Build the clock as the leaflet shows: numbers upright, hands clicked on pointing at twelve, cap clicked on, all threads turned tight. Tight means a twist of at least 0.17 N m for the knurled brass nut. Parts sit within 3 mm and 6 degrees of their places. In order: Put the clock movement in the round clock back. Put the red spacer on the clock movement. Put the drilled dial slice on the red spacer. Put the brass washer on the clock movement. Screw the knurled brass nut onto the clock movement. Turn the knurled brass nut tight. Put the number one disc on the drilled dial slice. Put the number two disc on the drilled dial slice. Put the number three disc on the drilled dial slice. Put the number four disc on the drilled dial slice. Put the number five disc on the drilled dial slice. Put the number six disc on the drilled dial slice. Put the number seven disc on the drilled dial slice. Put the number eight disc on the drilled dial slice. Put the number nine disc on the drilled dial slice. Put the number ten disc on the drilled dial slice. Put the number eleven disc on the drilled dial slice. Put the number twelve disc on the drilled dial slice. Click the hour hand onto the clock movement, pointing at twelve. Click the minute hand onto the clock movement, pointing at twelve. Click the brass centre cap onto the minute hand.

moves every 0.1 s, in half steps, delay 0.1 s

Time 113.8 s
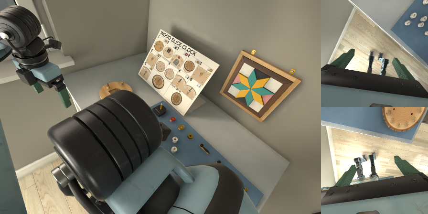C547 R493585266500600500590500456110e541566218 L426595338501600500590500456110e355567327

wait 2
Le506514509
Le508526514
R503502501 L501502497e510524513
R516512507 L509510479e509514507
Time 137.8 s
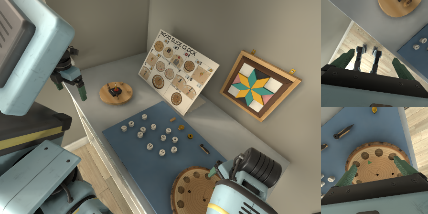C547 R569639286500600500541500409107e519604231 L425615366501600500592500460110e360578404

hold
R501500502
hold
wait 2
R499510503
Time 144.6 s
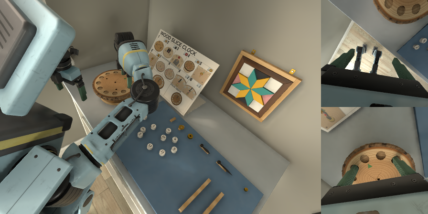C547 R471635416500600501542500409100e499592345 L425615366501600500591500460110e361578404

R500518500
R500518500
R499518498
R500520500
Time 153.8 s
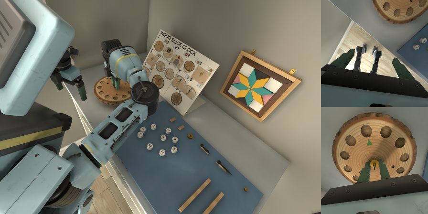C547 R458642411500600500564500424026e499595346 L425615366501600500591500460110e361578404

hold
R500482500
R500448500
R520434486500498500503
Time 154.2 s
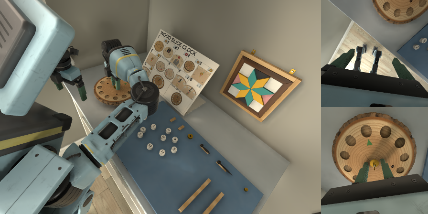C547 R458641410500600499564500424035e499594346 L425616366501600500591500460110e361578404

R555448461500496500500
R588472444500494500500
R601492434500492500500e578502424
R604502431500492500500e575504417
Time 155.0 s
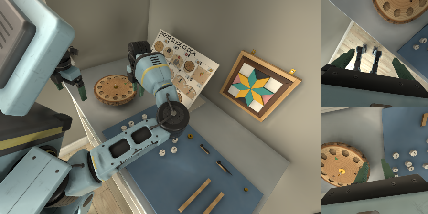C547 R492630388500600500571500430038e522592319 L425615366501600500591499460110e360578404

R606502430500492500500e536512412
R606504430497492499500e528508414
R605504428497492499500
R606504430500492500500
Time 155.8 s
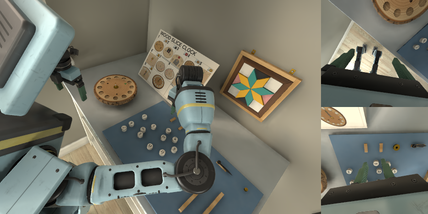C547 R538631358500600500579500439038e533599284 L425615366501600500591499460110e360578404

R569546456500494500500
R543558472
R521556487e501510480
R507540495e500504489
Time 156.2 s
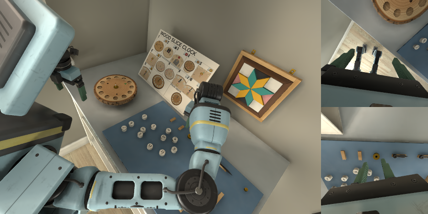C547 R553640348499600500582500443038e534603275 L425615366501600500591500460110e360578404

R500518500
R500504500
hold
hold
hold
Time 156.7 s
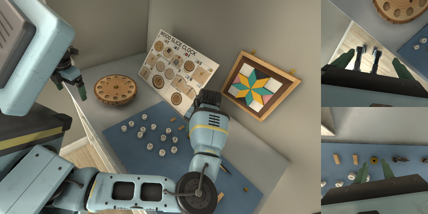C547 R554645347500600500582500442038e534603274 L425615366501600500591500460110e361578404

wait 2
R498510501
R497520499
R499528498
R500528500
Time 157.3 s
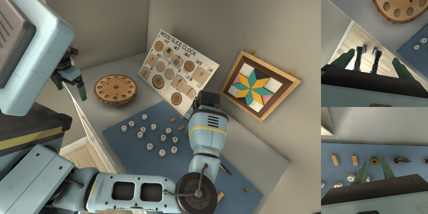C547 R554648347500600500582500442038e534604274 L425615366501600500591500460110e361578404

R500518500
R500506500500500500462
hold
hold
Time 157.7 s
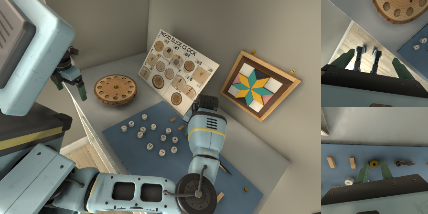C547 R554651347500600499582500443025e534605273 L425615366501600500591500460110e361578404

hold
R500498500
R500482500
R496462501
R488432507500496500500
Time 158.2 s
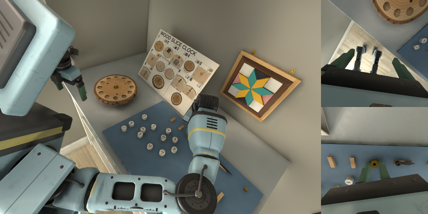C547 R554650347500600499582500442023e534605273 L425615366501600500591500460110e361578404

R474412517500492500500
R446422537500482500500
R416450555500474500500e496476551
R404478566498472501500e495480558
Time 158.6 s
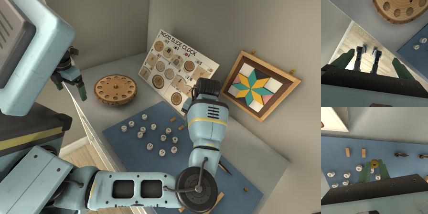C547 R547634351500600500586500448023e534601278 L425615366501600500591500460110e361578404

R400492568500470500500e491482564
R398500568500468500500e492490566
R396500569500468500500e486488572
R396500569500470500500e481486578
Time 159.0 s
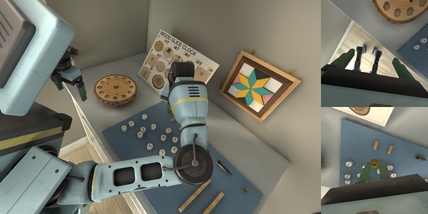C547 R526631366501600499595499469023e532597292 L425616366500600500591500460110e361578404

R398500568500470500500e476488580
R398500568501470502500e470490583
R398500568501468502500e463490586
R398500568500468500500e457488586
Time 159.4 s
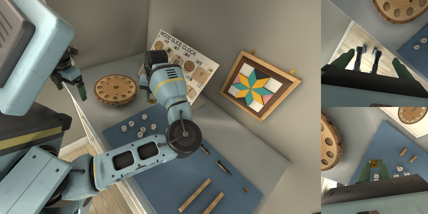C547 R503631380500600499600499492023e527594310 L425616366501600500591500460110e361578404

R396500569500470500500
R396500569502470499500
R398500568503470501500
R399500566501470502500
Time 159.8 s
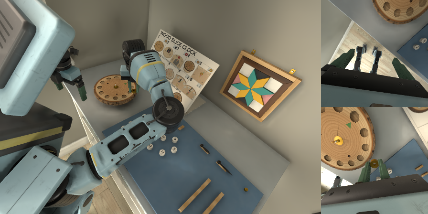C547 R480631395501600499599499515023e516592329 L425615366501600500591500460110e361578404

R407500563500472500500
R427504548502478499500
R450506532502484499500
R476504516
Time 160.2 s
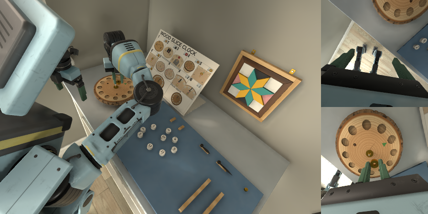C547 R461632408501600499594500535023e500592344 L425615366501600500592500460110e361578404

hold
hold
hold
R500500500
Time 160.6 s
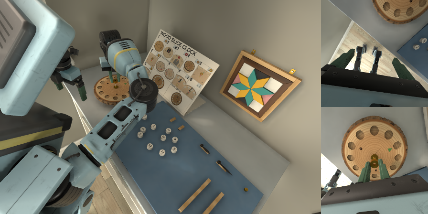C547 R458632410501600500592499538023e497592346 L425615366501600500591500460110e361578404

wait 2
R500504500
R500508500
R500516500
R501524502e504508499
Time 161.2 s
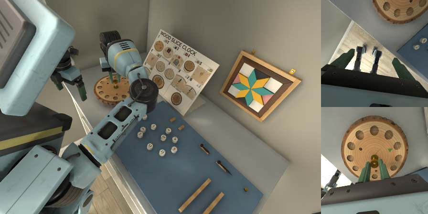C547 R457633410501600500592500538023e497592346 L425615366501600500591500460110e361578404

R503526501e504504499
R500524500
R499520498
R500516500
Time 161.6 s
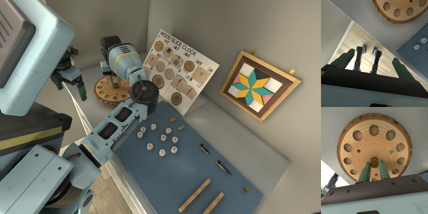C547 R458639410501600500592500538023e498594346 L425615366501600500591500460110e360578404

hold
hold
hold
R500504500500530500500
R500504500500564500500
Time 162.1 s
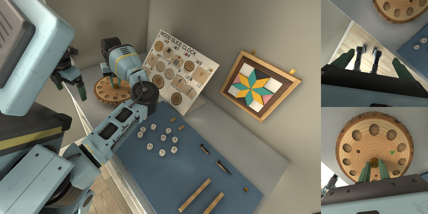C547 R458640410500600500592500538023e499595346 L425615366501600500591500460110e361578404

R501504502500592500500
R501504502500608500500
R500504500500614500500
R500504500500616500500
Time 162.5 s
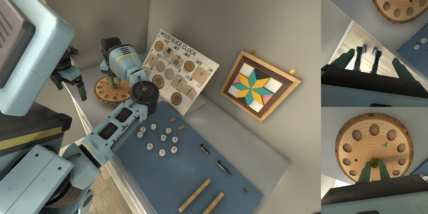C547 R457640410500600500597500477023e499594346 L425615366501600500591500460110e361578404

R500504500500618500500e498490501
R501504502500616500500
R501504502500616500500
R500504500500616500500
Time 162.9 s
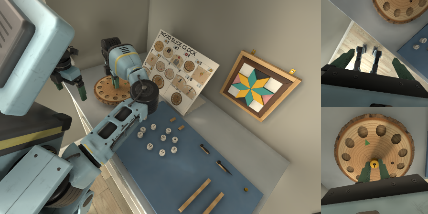C547 R457640410500600500546500411023e499593346 L425615366501600500591500460110e360578404

R500504500500616500500
R500504500500616500500e499488498
R501504502500618500500
R501504502501618502500
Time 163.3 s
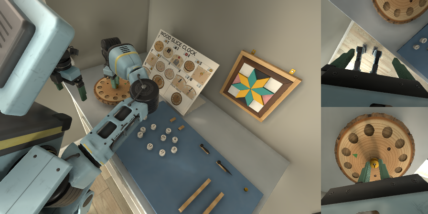C547 R457640410500600500462500407023e499591345 L425615366501600500591500460110e360578404

R501504502501616502500
R500504500500616500500
R500504500498616501500e497486497
R501504502498616501500
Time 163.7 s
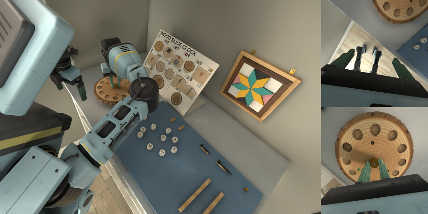C547 R457640410500600501405500469023e499589345 L425615366501600500591500460110e360578404

R501502502500616500500
R501502502500616500500
R501502502500616500500
R501502502500616500500e495484498
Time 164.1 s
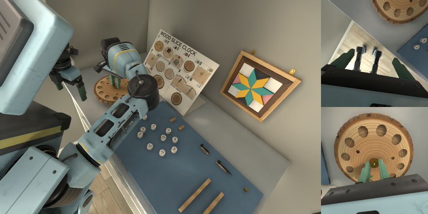C547 R458640410500600500415500553023e498586344 L425616366501600500591500460110e360578404

R500502500500614500500
R500502500500614500500
R501502502500616500500
R501502502500612500500
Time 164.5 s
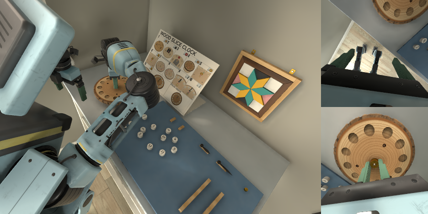C547 R458640410500600500485500599023e497583344 L425615366501600500591500460110e360578404

R501502502500598500500e492480497
R501502502500578500500
R501502502500546500500
hold
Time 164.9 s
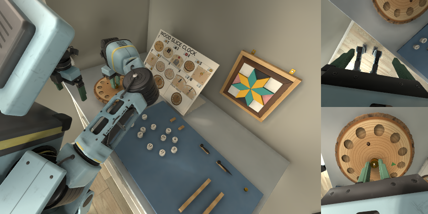C547 R458640410501600500555500584023e496580343 L425615366501600500591500460110e361578404

hold
hold
R501502502500500500510
hold
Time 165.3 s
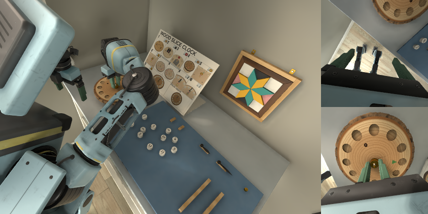C547 R458640410501600499561500579023e495580343 L425615366501600500591500460110e361578404

hold
hold
R499500498502482499500
R499500498502452499500
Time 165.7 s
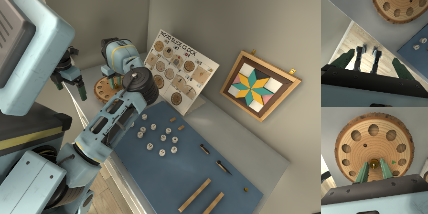C547 R458640411501600500560500580033e495580344 L425615366501600500591500460110e361578404

R500500500500422500500
R501500502500400500500
R501498502500390500500
R499500498500386500500
